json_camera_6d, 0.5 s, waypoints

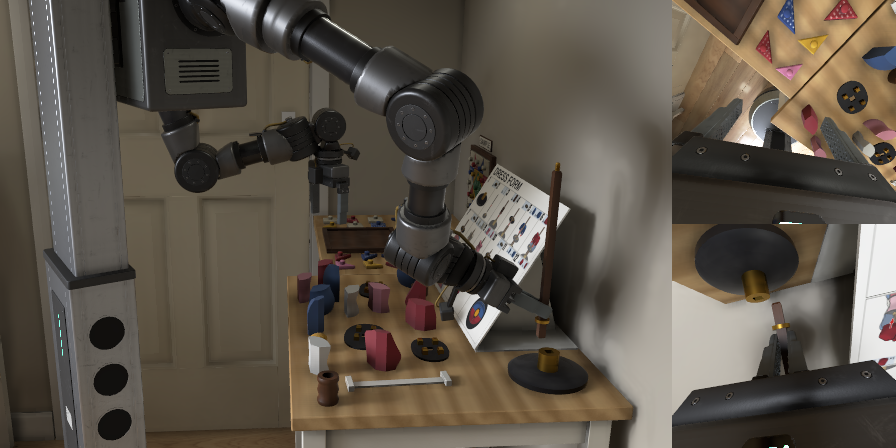R 341 140 1180, 88 44 20, -8 -27 96, 11. L -18 -25 1662, -1 96 26, 53 23 -81, 110. Base. Camera 556, 1 -96 -26
{"right": {"position": [0.341, 0.140, 1.180], "rotation": [-0.475, 0.857, 0.199, -0.081, -0.268, 0.960], "gripper": 0.011}, "left": {"position": [-0.018, -0.025, 1.662], "rotation": [0.845, -0.134, 0.517, 0.534, 0.226, -0.814], "gripper": 0.110}, "base": [0.000, 0.000, 0.000]}

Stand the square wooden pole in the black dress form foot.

{"right": {"position": [0.347, 0.147, 1.169], "rotation": [-0.481, 0.854, 0.197, -0.081, -0.267, 0.960], "gripper": 0.006}, "left": {"position": [-0.019, -0.025, 1.662], "rotation": [0.845, -0.135, 0.517, 0.534, 0.226, -0.815], "gripper": 0.110}, "base": [0.000, 0.000, 0.000]}
